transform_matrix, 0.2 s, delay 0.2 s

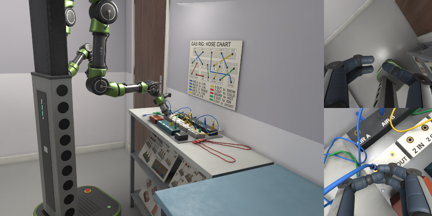R 498 -337 890, 29 -44 -85, -84 -55 -1, 0, tips 0 3 123, 12 6 129, -12 -3 125. L 358 341 1060, 11 31 -94, 48 -85 -23, 16, tips 0 17 130, 12 -16 131, -12 -16 131. Base. Camera -721 -1387 1334, 72 65 -24, 68 -73 3
right matrix: 0.461 -0.838 0.292 0.498 -0.715 -0.546 -0.437 -0.337 0.525 -0.008 -0.851 0.890; gripper: 0.000; thumb: 0.000 0.003 0.123; index: 0.012 0.006 0.129; middle: -0.012 -0.003 0.125
left matrix: 0.870 0.480 0.110 0.358 0.428 -0.848 0.313 0.341 0.244 -0.225 -0.943 1.060; gripper: 0.016; thumb: 0.000 0.017 0.130; index: 0.012 -0.016 0.131; middle: -0.012 -0.016 0.131
base: 0.000 0.000 0.000

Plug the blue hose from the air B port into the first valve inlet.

right matrix: 0.464 -0.833 0.301 0.506 -0.705 -0.553 -0.444 -0.334 0.536 -0.006 -0.844 0.890; thumb: 0.000 -0.001 0.124; index: 0.012 0.001 0.128; middle: -0.012 0.001 0.130
left matrix: 0.871 0.480 0.109 0.358 0.428 -0.848 0.312 0.340 0.242 -0.225 -0.944 1.059; gripper: 0.015
base: 0.000 0.000 -0.001
